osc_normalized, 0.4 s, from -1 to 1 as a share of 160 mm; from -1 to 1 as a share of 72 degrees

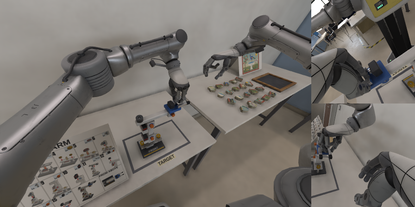R 622 -432 351, -9 26 -96, 50 85 18, 38, tips 14 23 134, 25 78 135, 7 77 136, -11 43 72. L 533 -204 289, -5 -3 -100, 96 26 -5, 7, tips 16 -37 134, 26 -60 136, 7 -61 135, -11 -46 60. Base. Camera 138 -21 637, 74 -15 -66, -20 -98 0

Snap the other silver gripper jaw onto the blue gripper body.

[0.000, 0.000, 0.000, 0.000, 0.000, 0.000, 0.27, 0.000, 0.000, 0.000, 0.000, 0.000, 0.000, 0.000, 0.000, 0.000, 0.000, 0.000, 0.000, 0.001, 0.001, 0.013, 0.000, 0.000, 0.000, 1.00, 0.028, 0.116, 0.038, 0.016, -0.075, 0.031, 0.002, -0.050, 0.022, 0.000, 0.000, 0.000, 0.000, 0.000, 0.000]
